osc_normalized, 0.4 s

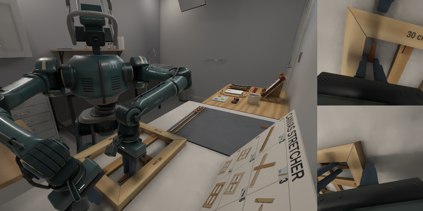R 546 -78 28, -18 32 -93, 45 -82 -36, 0. L 486 30 30, 4 -6 -100, -88 -48 0, 18. Base. Camera 888 -43 422, -85 39 -35, 41 91 0

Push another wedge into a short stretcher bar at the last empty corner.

[-0.014, 0.015, -0.026, 0.009, -0.011, 0.000, 1.00, 0.038, -0.028, -0.007, 0.080, 0.028, -0.011, 1.00, 0.000, 0.000, 0.000]
